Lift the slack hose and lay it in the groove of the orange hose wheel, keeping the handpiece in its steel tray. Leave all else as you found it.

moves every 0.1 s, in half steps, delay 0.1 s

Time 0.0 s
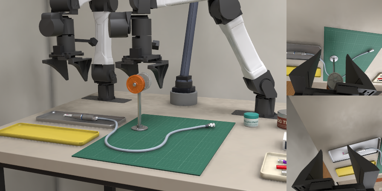C511 R441549568501600501589499454075 L503549535500600501589500454075

hold
L502492497499500502500
L507480493499500504500
L513452480498494513500
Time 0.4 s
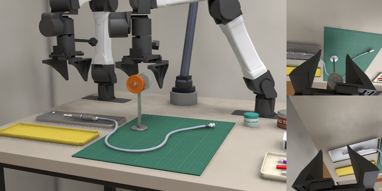C511 R441549568501600501589499454075 L503549535500600501589500454075

L519418460496486524500
L520396434497472529500
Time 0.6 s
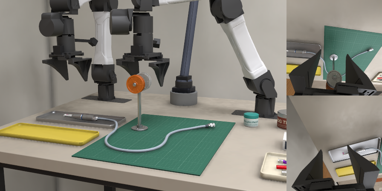C511 R441549568501600501589499454075 L503544532495600500590505457075

L516394412499456531500
L500412399503442528500
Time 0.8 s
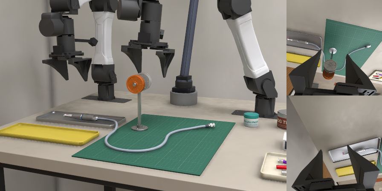C511 R441549568501600501589499454075 L505535525487599498594512467075

L485432396507432526496
L473454396511426524500
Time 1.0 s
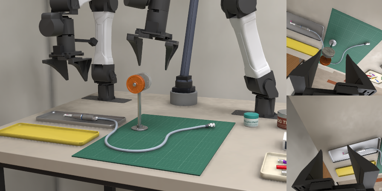C511 R441549568501600501589499454075 L504530516480598496597520486071

L464476392514424519495
L460506387518424512500
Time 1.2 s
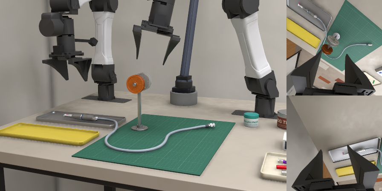C511 R441549568501600501589499454075 L501526507474596494596526508066

L462528381521424509495
L468546375523424506500
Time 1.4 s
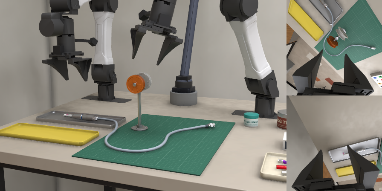C511 R441549568501600501589499454075 L498528498473596494591528531061

L472556373523426506495
L473568374524428504500
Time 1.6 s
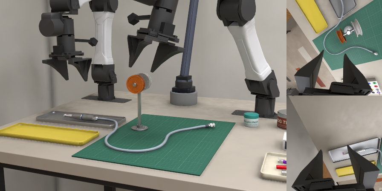C511 R441549568501600501589499454075 L496531490474596494584526547056

L476580381525430502495
L478594389524432499500
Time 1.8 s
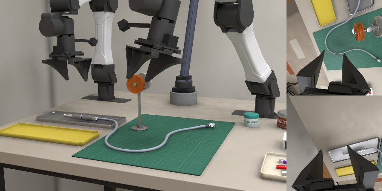C511 R441549568501600501589499454075 L493538477474597496569521569051

L482610401526434498496
L490614418525442495500
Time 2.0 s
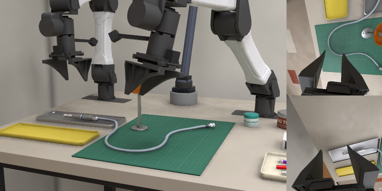C511 R441549568501600501589499454075 L492547469476597498554516583047

L497612440524450492500
L499592458519462493500
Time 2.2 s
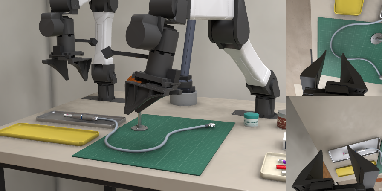C511 R441549568501600501589499454075 L491556463479598501541508591047

L497566472513474494500
L495540482508486498500
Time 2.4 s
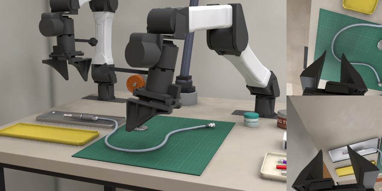C511 R441549568501600501589499454075 L491563461481598504533503594047

L495522489506492499497
L501514496503496499497
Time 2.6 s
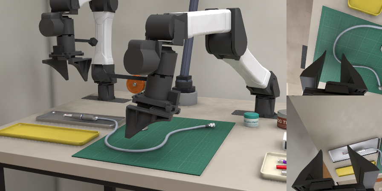C511 R441549568501600501589499454075 L491564460481598504531502595044

L502510497503498499500
hold
hold
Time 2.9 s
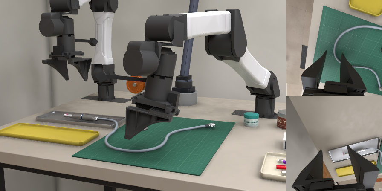C511 R441549568501600501589499454075 L491564460481598504530502595044

hold
L498524503504500501500
L496540507506500502496
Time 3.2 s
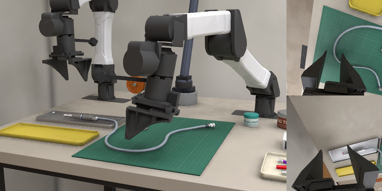C511 R441549568501600501589499454075 L490564460480598504531502595044

L497552508507500500500
L499548509507500500490
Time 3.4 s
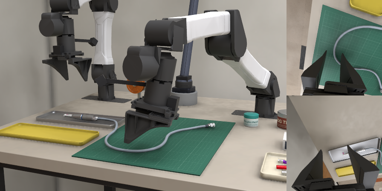C511 R441549568501600501589499454075 L490569461481598506531500595040

L498536503
L497530501502500501488
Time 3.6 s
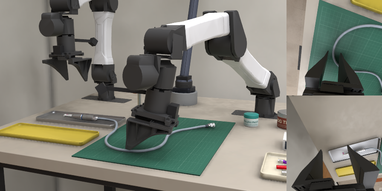C511 R441549568501600501589499454075 L490572461481598507531499595034

L496524502
L500518500
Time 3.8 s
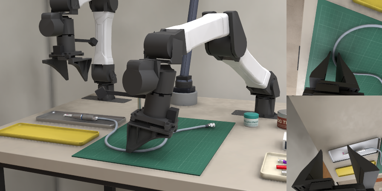C511 R441549568501600501589499454075 L490573461481598507531500595022

hold
L499516502502500501484
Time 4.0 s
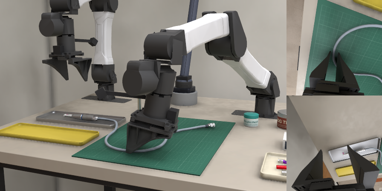C511 R441549568501600501589499454075 L490573461480598507531500595022

hold
hold
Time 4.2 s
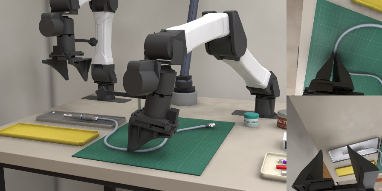C511 R441549568501600501589499454075 L490573461480598508531499595006

hold
L499516497500500500497
hold
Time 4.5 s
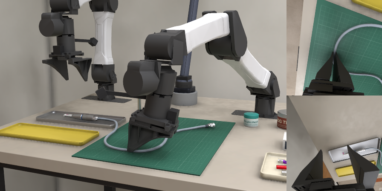C511 R441549568501600501589499454075 L490573461480598508531499595005

hold
L500516500501500498506
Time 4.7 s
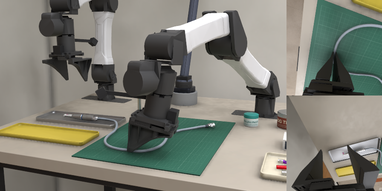C511 R441549568501600501589499454075 L490573461479598507531499595005

hold
hold
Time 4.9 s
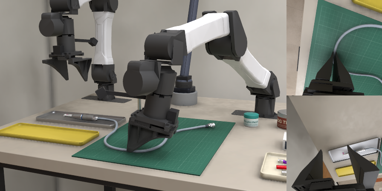C511 R441549568501600501589499454075 L490573461479598507531500595006

hold
L501500506
L499482512501502498500
L504452522504504505500
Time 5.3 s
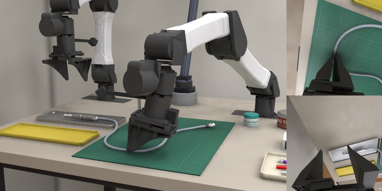C511 R441549568501600501589499454075 L490573462480598508531499595006

L503420536504506512500
L499388545504510522500
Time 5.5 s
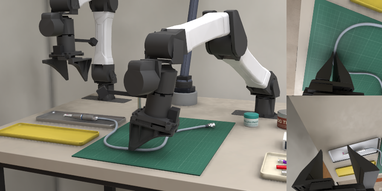C511 R441549568501600501589499454075 L490570464479597510532497595006

L500374550507512526500
L500376558507514529500
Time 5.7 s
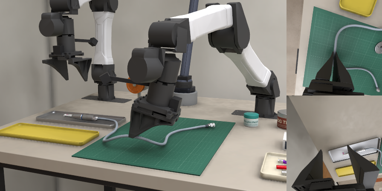C511 R441549568501600501589499454075 L490560467472595512535498594006

L504386565508514527500
L508394570511514524500
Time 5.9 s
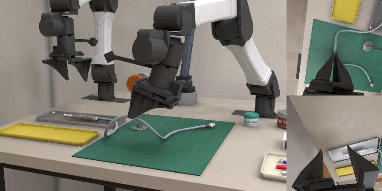C511 R441549568501600501589499454075 L490550472465592515539499592006

L508398570511514524500
L507404572508512520500
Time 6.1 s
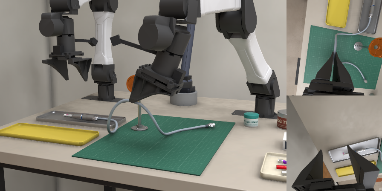C511 R441549568501600501589499454075 L491543478460589520543499590006

L506412574506508516500
L504430565
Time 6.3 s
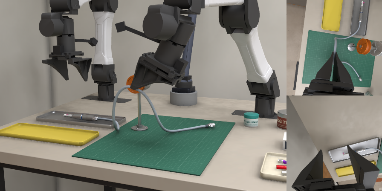C511 R441549568501600501589499454075 L491537482457588522544499590006

L505448554503504507500
L506468535
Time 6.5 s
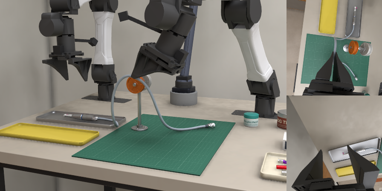C511 R441549568501600501589499454075 L492531487455586523546500589006

hold
hold
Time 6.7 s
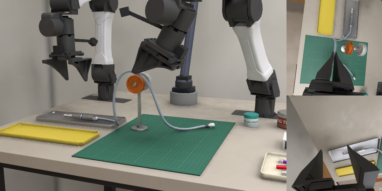C511 R441549568501600501589499454075 L492530489455586523546500589006

hold
hold
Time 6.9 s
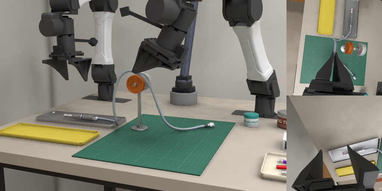C511 R441549568501600501589499454075 L492530489455586523546500589006

hold
hold
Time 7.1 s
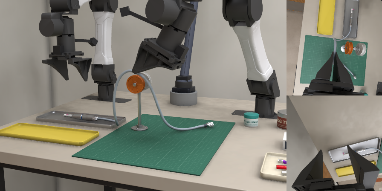C511 R441549568501600501589499454075 L492530489455586523546500589006

hold
hold
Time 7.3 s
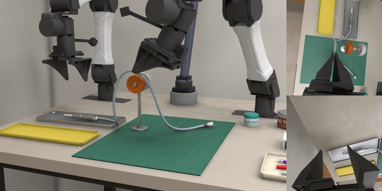C511 R441549568501600501589499454075 L492530489455586523546500589006

hold
hold
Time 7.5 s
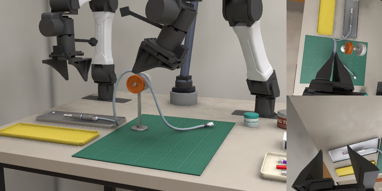C511 R441549568501600501589499454075 L492530489455586523546500589006

hold
hold
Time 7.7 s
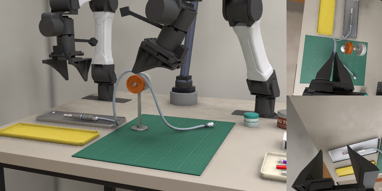C511 R441549568501600501589499454075 L492530489455586523546500589006

hold
hold
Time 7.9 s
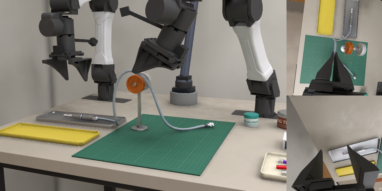C511 R441549568501600501589499454075 L492530489455586523546500589006

hold
L504486527
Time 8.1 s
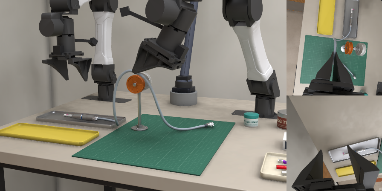C511 R441549568501600501589499454075 L492530489455586523546500589006

L507486540
L514486555
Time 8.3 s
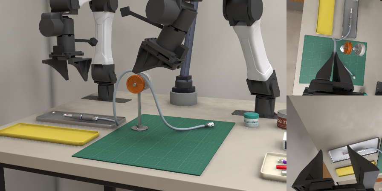C511 R441549568501600501589499454075 L493530491455586524546499589006

L519492558
L525504555
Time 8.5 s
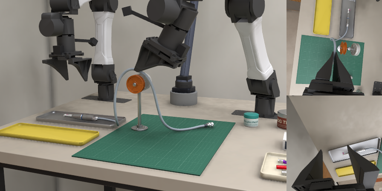C511 R441549568501600501589499454075 L494530496455586525546499589006

L530520544
L530530527
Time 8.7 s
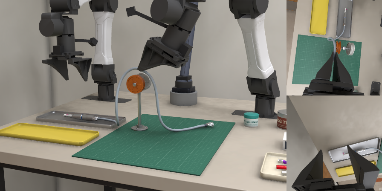C511 R441549568501600501589499454075 L497531500455586524546499589006

L524532514
L516524506
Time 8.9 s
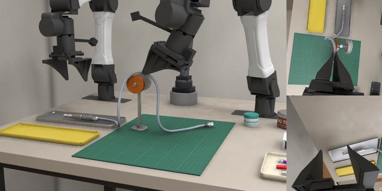C511 R441549568501600501589499454075 L499535501455586525546499589006

L512516501
L508506498
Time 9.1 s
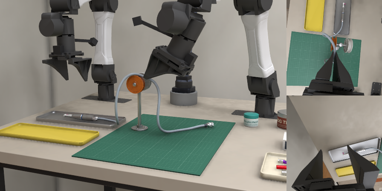C511 R441549568501600501589499454075 L500537501455586525546499589006

hold
hold
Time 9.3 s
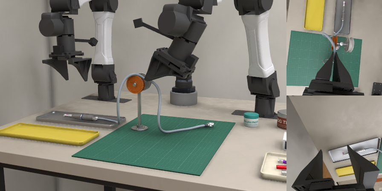C511 R441549568501600501589499454075 L500538501455586525546499589006

hold
hold
